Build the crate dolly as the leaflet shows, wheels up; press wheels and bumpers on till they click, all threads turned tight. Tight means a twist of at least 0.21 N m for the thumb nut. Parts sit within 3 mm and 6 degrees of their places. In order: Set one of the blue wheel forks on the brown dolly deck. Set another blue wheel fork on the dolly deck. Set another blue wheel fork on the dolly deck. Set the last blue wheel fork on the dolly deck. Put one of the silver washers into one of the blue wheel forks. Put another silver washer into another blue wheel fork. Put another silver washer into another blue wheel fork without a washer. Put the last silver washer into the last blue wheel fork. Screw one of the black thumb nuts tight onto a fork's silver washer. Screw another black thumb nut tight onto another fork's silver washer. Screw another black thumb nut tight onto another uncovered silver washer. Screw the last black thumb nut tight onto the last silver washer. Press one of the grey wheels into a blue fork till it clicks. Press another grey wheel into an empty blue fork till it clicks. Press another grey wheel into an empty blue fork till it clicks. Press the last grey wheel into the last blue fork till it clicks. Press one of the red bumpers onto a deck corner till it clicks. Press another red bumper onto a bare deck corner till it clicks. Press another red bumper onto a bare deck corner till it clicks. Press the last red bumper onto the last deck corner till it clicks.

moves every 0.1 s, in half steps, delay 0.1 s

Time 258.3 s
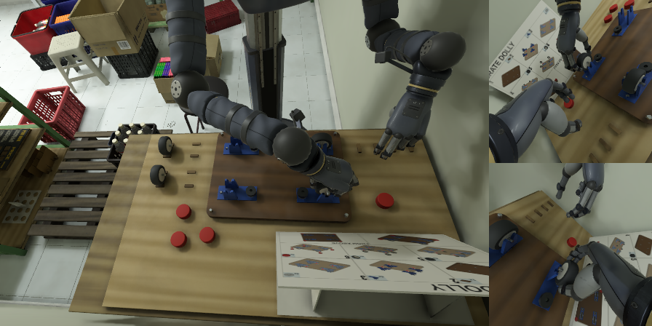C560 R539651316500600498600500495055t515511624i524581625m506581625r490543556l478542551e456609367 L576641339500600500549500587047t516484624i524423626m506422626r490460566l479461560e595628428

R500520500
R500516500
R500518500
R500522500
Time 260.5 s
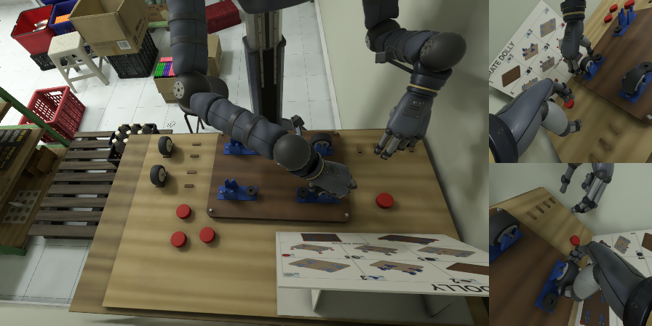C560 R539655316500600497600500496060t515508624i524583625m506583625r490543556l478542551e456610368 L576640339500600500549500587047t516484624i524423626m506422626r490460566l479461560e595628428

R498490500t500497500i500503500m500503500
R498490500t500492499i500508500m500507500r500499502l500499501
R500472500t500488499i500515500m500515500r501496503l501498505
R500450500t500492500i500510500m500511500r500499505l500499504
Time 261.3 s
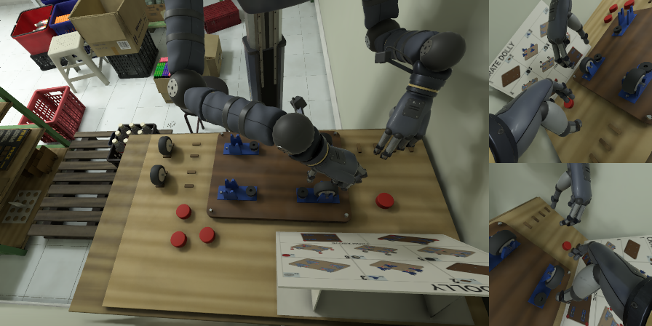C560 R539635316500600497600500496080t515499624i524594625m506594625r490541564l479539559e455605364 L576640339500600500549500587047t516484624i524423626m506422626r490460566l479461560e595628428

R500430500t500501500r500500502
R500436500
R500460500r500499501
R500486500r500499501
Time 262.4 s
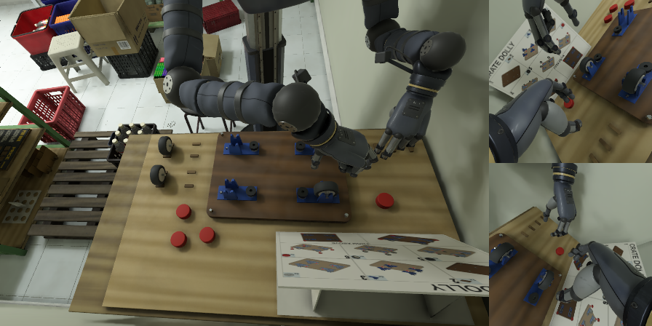C560 R539624316500600497600500496080t515500624i524594625m506594625r490540566l479539559e455601360 L576640339500600500549500587047t516484624i524423626m506422626r490460566l479461560e595628428

R492500498504510492500e497520514
R486502497504514490500e497532524
R478504493503518488500e495538532
R468504489503522486500e492542538
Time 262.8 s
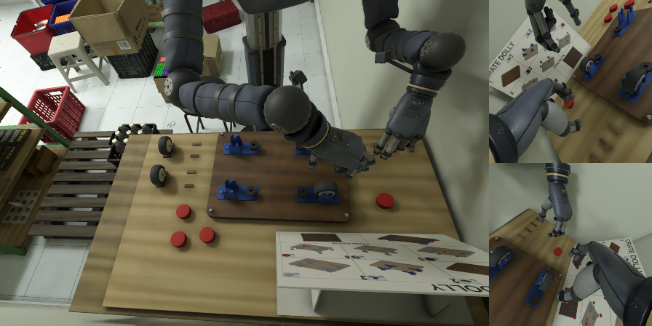C560 R536624315507600499599493485080t515500624i524594625m506594625r490540566l479539559e454607365 L576640339500600500549500587047t516484624i524423626m506422626r490460566l479461560e595628428

R455508488505526486500e488546545
R441514485507532486500e486548553
R425522483507538486500e485550561
R407528484507544488500e483550569
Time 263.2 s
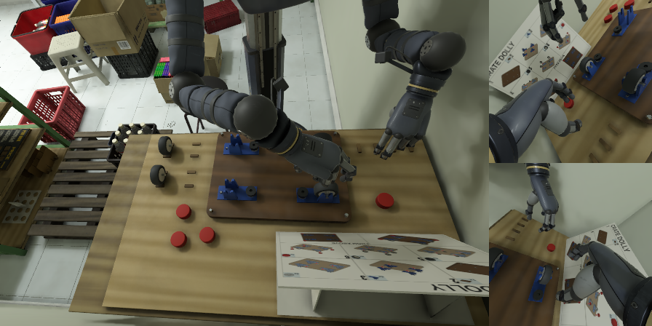C560 R523627312519598501590483461080t515500624i524594625m506594625r490540566l479539559e451617377 L576640339500600500549500587047t516484624i524423626m506422626r490460566l479461560e595628428

R389536487508548492500e481548575
R372542492508550494500e479544579
R356548500508552498500e478538583
R342552513510554502500e478532587
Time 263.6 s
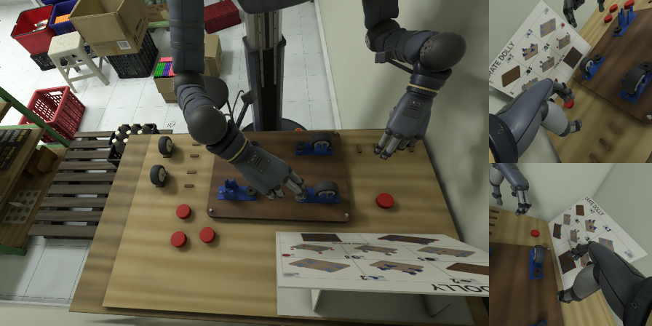C560 R496636309525597499568482429080t515500624i524594625m506594625r490540566l479539559e446627394 L576641339500600500549500587047t516484624i524423626m506422626r490460566l479461560e595628428

R333552525510554506500e478526587
R329548537510554510500e478522585
R332544549509552514500e480514583
R340536561509548516500e479508581
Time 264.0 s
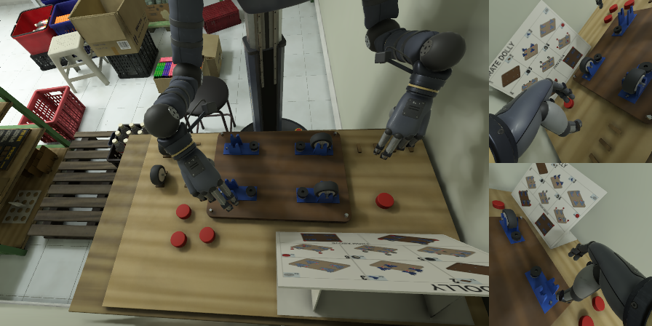C560 R458647317518598496534490406080t515500624i524594625m506594625r490540566l479539559e441632413 L576641339500600500549500587047t516484624i524423626m506422626r490460566l479461560e595628428

R351528567509544516500e481504573
R365520566509538516500e483500563
R385512563507532516500e486496555
R408506554505526514500
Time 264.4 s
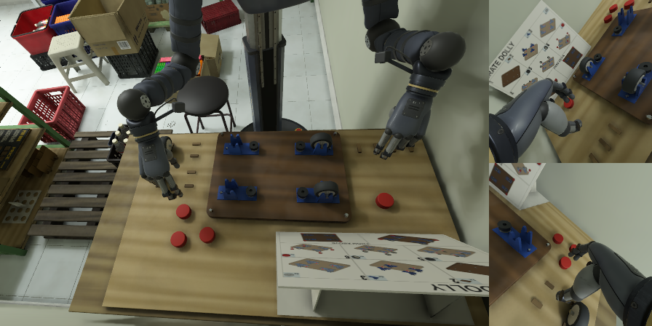C560 R430651330508600498508497400080t515500624i524594625m506594625r490540566l479539559e437632428 L576640339500600500549500587047t516484624i524423626m506422626r490460566l479461560e595628428

R432502543505520512500
R453500532504514508500
R475498517502508506500
hold
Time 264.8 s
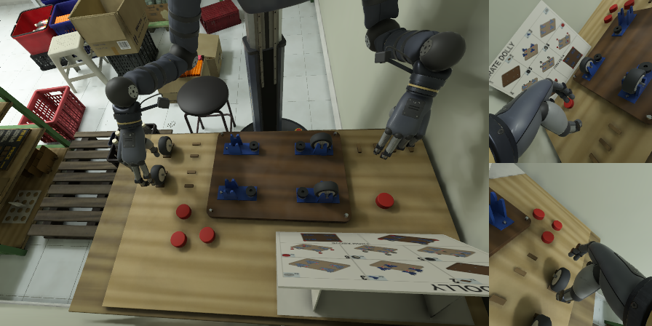C560 R416652339501600500494500400080t515500624i524594625m506594625r490540566l479539559e436631434 L576640339500600500549500587047t516484624i524423626m506422626r490460566l479461560e595628428

hold
hold
hold
R502518500
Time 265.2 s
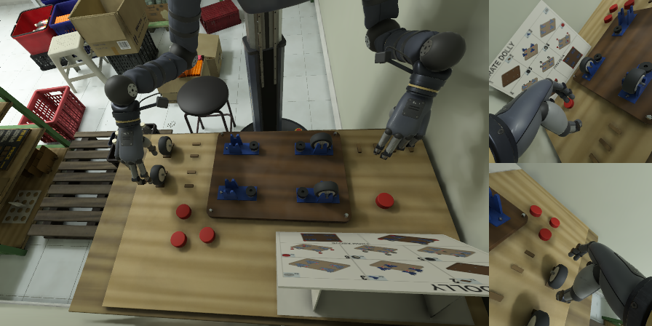C560 R416651339500600500493500400080t515500624i524594625m506594625r490540566l479539559e436631434 L576641339500600500549500587047t516484624i524423626m506422626r490460566l479461560e595628428

R502536500
R500542500
R500538500
R500530502
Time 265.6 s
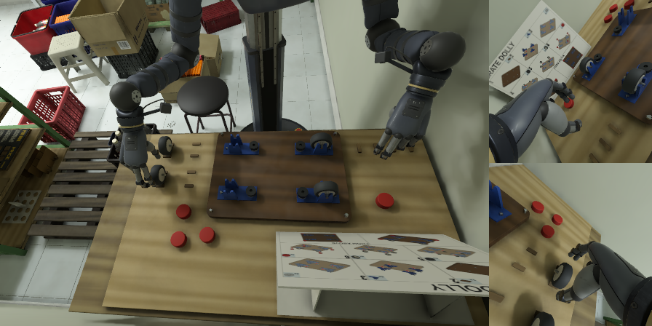C560 R416660339500600500494500400080t515500624i524594625m506594625r490540566l479539559e438632436 L576641339500600500549500587047t516484624i524423626m506422626r490460566l479461560e595628428

R500520502
R500512500
R500506500
R500502500
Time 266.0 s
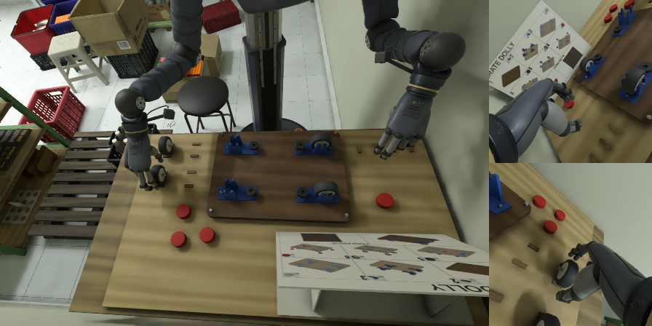C560 R416663339500600500494500400080t515500624i524594625m506594625r490540566l479539559e439632437 L576640339500600500549500587047t516484624i524423626m506422626r490460566l479461560e595628428

hold
hold
Rt500504500i500496500m500496500
Rt500505500i500495500m500495500
Rt500505500i500495500m500495500
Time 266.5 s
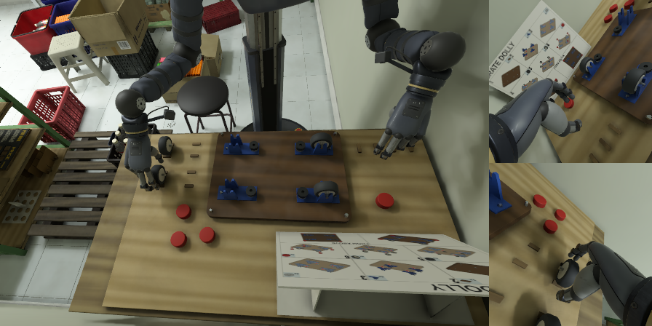C560 R416663339500600500494500400073t515503624i524591625m506591625r490540566l479539559e439632437 L576640339500600500549500587047t516484624i524423626m506422626r490460566l479461560e595628428

Rt500505500i500495500m500495500
Rt500505500i500495500m500495500
Rt500505500i500495500m500495500
Rt500504500i500495500m500495500
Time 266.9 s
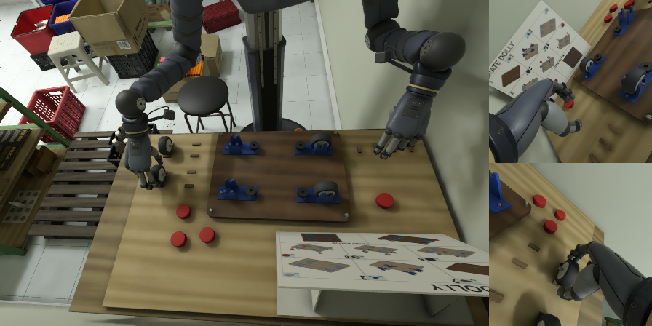C560 R416663339500600500494500400062t515508624i524585625m506585625r490540566l479539559e439632437 L576640339500600500549500587047t516484624i524423626m506422626r490460566l479461560e595628428

Rt500499500i500495500m500495500
Rt501510500i499495500m500495499
Rt502535494i498485499m500485497r500500498l500501498
Rt505555481i498475495m500476492r500500497l501500497
Rt506558476i498470493m499472490r500500497l501500497
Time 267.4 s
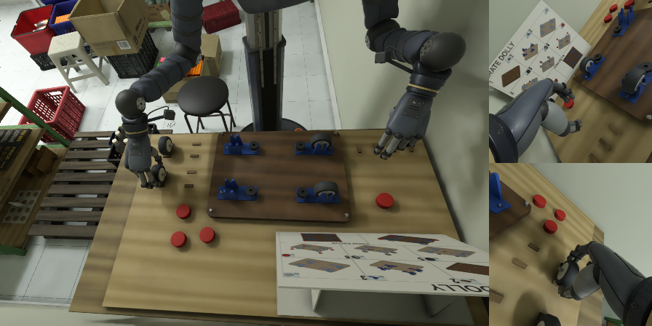C560 R416663339500600500494500400056t515511624i524583625m506583625r490540564l479539557e439632437 L576640339500600500549500587047t516484624i524423626m506422626r490460566l479461560e595628428

Rt506558475i498467492m499469489r500500497l501500497
Rt506558475i497467492r500500497
Rr500500497l500500498
Rr500500497l500500498
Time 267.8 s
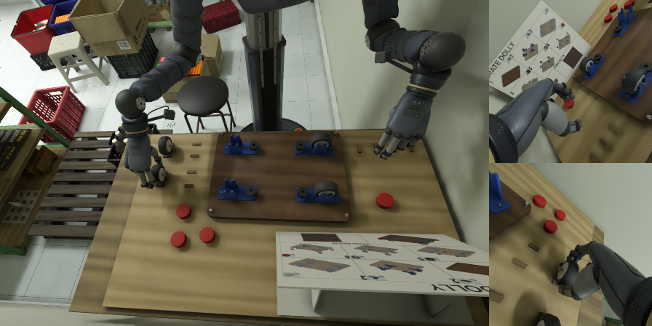C560 R416663339500600500494500400055t515512625i524582625m507583625r491540560l479539554e439632437 L576640339500600500549500587047t516484624i524423626m506422626r490460566l479461560e595628428

hold
R502496500r500501498l500501498
R504472498500496500500
R508446496500492500500
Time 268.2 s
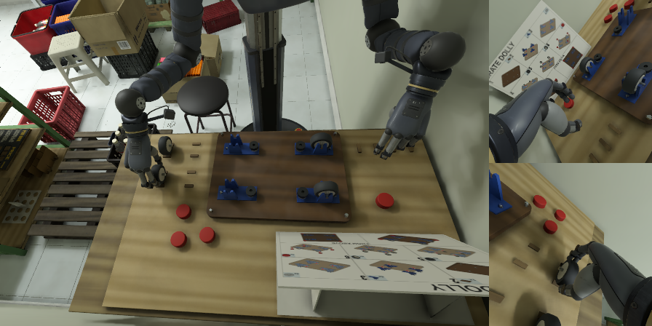C560 R416661339500600500495500400055t515512625i524582625m507583625r491541558l479540552e438632436 L576641339500600500549500587047t516484624i524423626m506422626r490460566l479461560e595628428

R524440493500482500500r499501499l500501499e477496481
R540448488500470500500e475494477
R546460488502464500500
R545470486500464498500r500501499l500501499
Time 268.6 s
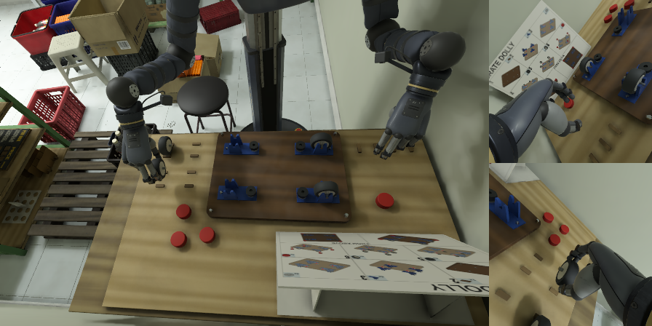C560 R425648336499600500518500402055t515512625i524582625m506583625r490541557l478541551e432630432 L576640339500600500549500587047t516484624i524423626m506422626r490460566l479461560e595628428

R545478486500464498500
R545482486500464500500
R547486486500464500500
R547488486500464498500
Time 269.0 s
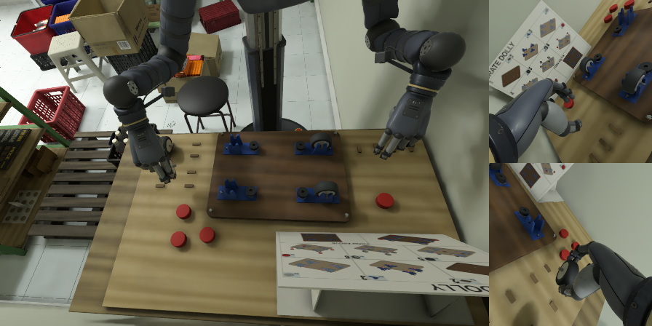C560 R434645333500600500541500409055t515512625i524582625m506583625r490542556l478542550e427628426 L576640339500600500549500587047t516484624i524423626m506422626r490460566l479461560e595628428

R547488486500464498500
R547490486500464500500
R545492486500464500500e494494462
R545492486500464500500
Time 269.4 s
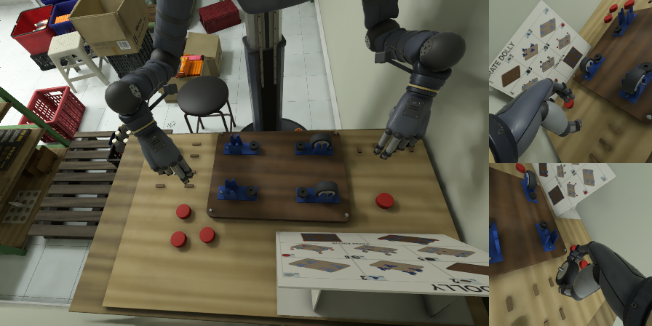C560 R446643330500600500567500426055t515512625i524582625m506583625r490542556l478542550e424626418 L576641339500600500549500587047t516484624i524423626m506422626r490460566l479461560e595628428

R547492486500464500500
R547494486500464498500
R545496486500464498500
R545496486500464500500
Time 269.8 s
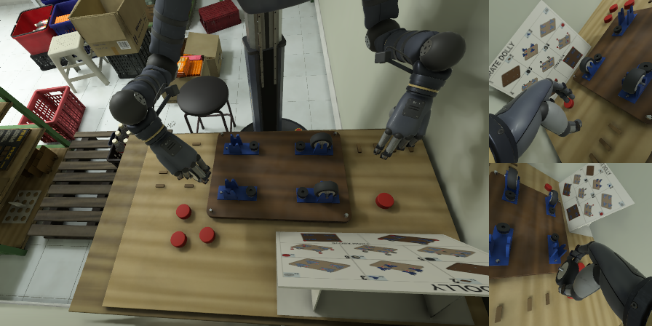C560 R455642327500600500583500445055t515512625i524582625m506583625r490542556l478542550e424624409 L576640339500600500549500587047t516484624i524423626m506422626r490460566l479461560e595628428

R547498486500464500500
R547498486500464500500
R547498486500464498500
R545500486500464498500
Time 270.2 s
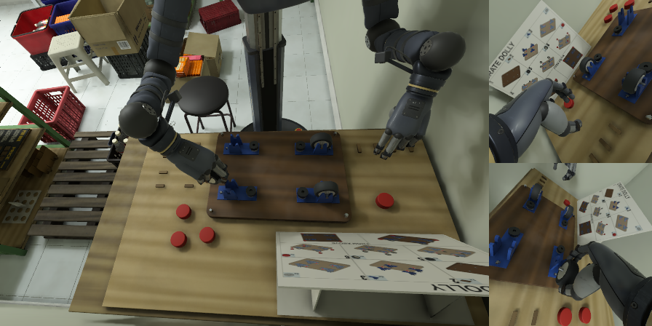C560 R465642324500600500595501470055t515512625i524582625m506583625r490542556l478542550e425622399 L576640339500600500549500587047t516484624i524423626m506422626r490460566l479461560e595628428

R546506488500466500500
R544508488500468500500
R526504493500480500500
R508500498
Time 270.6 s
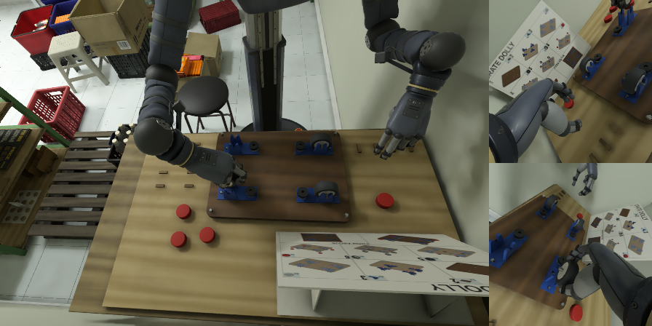C560 R474643322499600501600501492055t515512625i524582625m506583625r490542556l478542550e429620391 L576641339500600500549500587047t516484624i524423626m506422626r490460566l479461560e595628428

hold
hold
hold
R500500500500500498500
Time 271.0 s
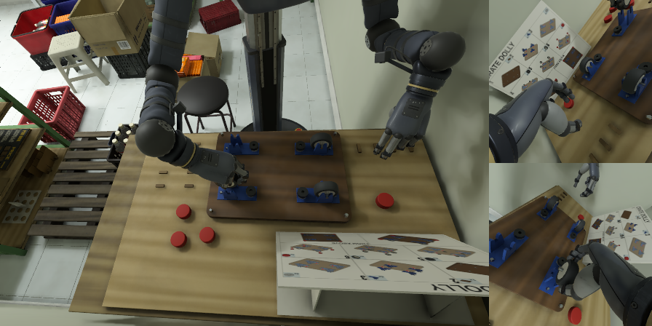C560 R473643322499600500600501492055t515512625i524582625m506583625r490542556l478542550e429620391 L576640339500600500549500587047t516484624i524423626m506422626r490460566l479461560e595628428

R500502500502498498500
R500504502502496500500
R500506502
R500508500
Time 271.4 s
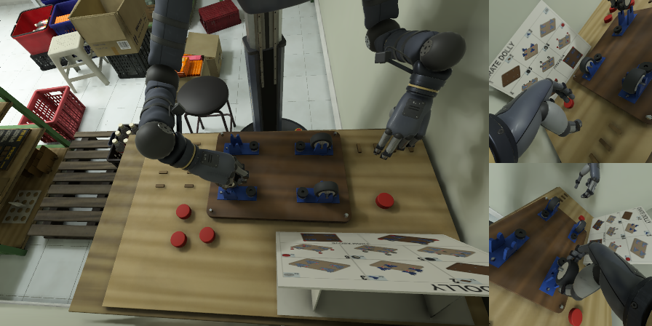C560 R473644322500600501600500494055t515512625i524582625m506583625r490542556l478542550e429620391 L576641339500600500549500587047t516484624i524423626m506422626r490460566l479461560e595628428

R500512500502500500500e508504502
R500512500
R500510502
R500510502
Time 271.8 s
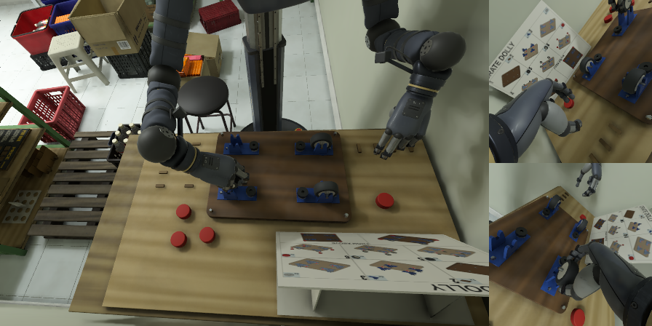C560 R473647322500600502600500494055t515512625i524582625m506583625r490542556l478542550e430620391 L576641339500600500549500587047t516484624i524423626m506422626r490460566l479461560e595628428

R500508500
hold
hold
hold
R500510502
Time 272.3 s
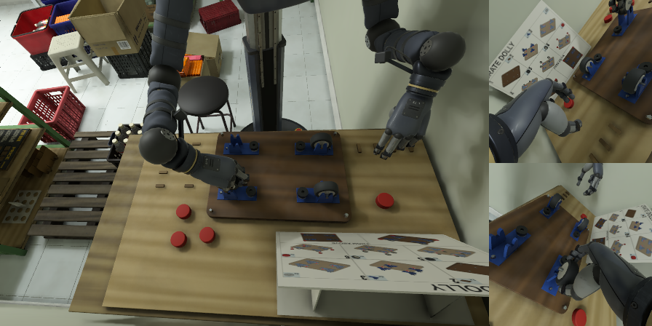C560 R473648322500600502600500494055t515512625i524582625m506583625r490542556l478542550e430621391 L576641339500600500549500587047t516484624i524423626m506422626r490460566l479461560e595628428

R500522502
R500526500
R500522500
R500518500
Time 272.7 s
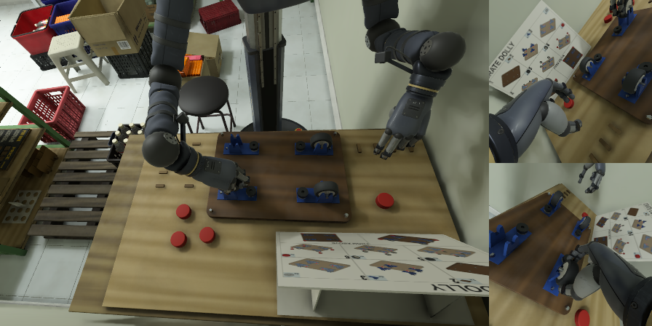C560 R473653322500600502600500494055t515512625i524582625m506583625r490542556l478542550e431621393 L576641339500600500549500587047t516484624i524423626m506422626r490460566l479461560e595628428

R500516500
R500518500
R500522502
R500522502
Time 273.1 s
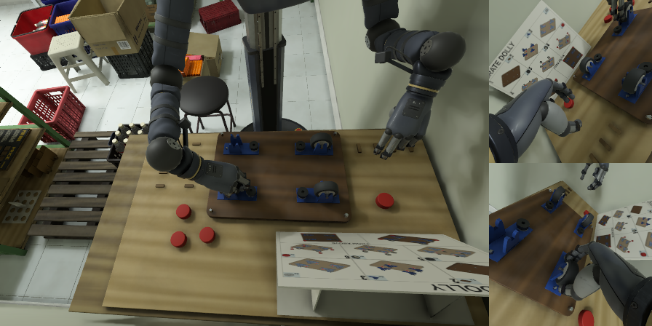C560 R473656322500600502600500494055t515512625i524582625m507582625r490542556l478542550e431622393 L576640339500600500549500587047t516484624i524423626m506422626r490460566l479461560e595628428

R500530500
R500538500
R498544500
R498544502
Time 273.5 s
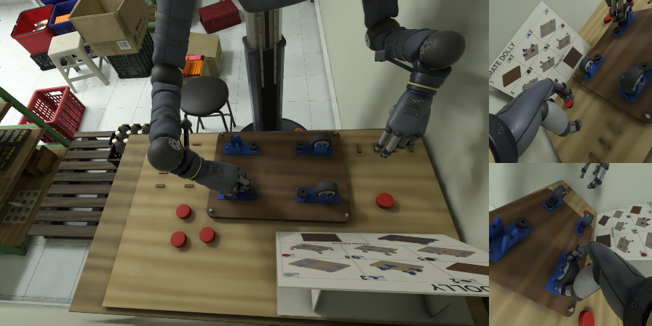C560 R474657322501600500600499494055t515511624i524581625m507581624r490542556l478542550e431622393 L576640340500600500549500587047t516484624i524423626m506422626r490460566l479461560e595628429

R496540500
R496522500
R496504500
R496496500
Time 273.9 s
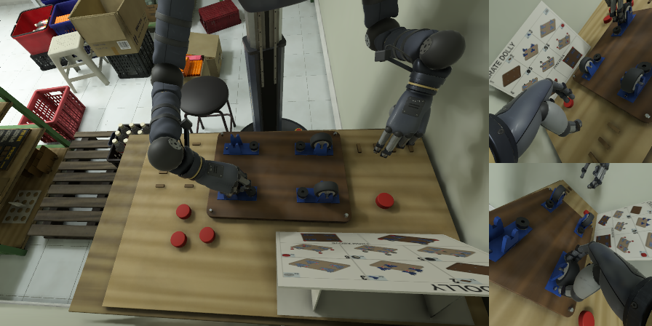C560 R474656322500600501600500494055t514510624i524581625m506581624r490542556l478542550e431622393 L576641339500600500549500587047t516484624i524423626m506422626r490460566l479461560e595628429

R498492502
R498492502
hold
hold
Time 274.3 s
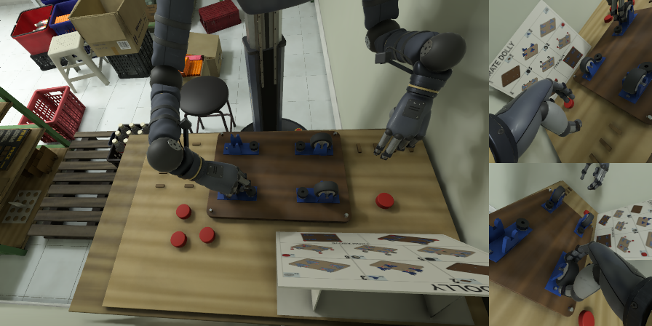C560 R474656322500600502600500494055t514511624i524581625m506581625r490542556l478542550e431622393 L576640338500600500549500587047t516484624i524423626m506422626r490460566l479461560e595628428

hold
Rt503533494i499484498m500484497
R498492502t500499500i500499500m500499500
R498490502t500498500i500501500m500501500
R498490502t500498500i500502500m500502500
R498490500t500497500i500503500m500503500
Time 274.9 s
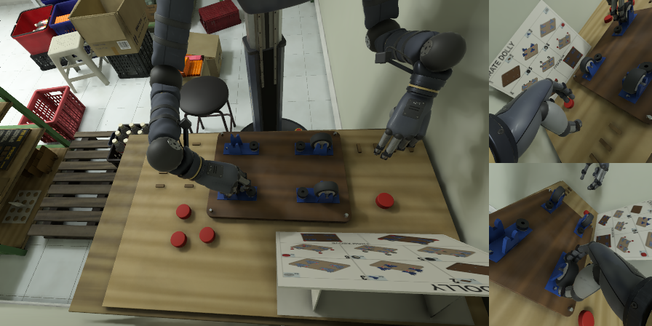C560 R474655322500600502600500494060t514508624i524583625m506584625r490542556l478542550e430621393 L576641339500600500549500587047t516484624i524423626m506422626r490460566l479461560e595628428

R498490500t500492499i500508500m500507500r500499502l500499501
R498472502t501488499i500514500m500515500r500497503l501498505
R494454510500504500500t501492500i500510500m500510500r500499506l500499504e494500504
R480456537500518500500t501497501i500502500m500503500r500500504l501498504e484510539
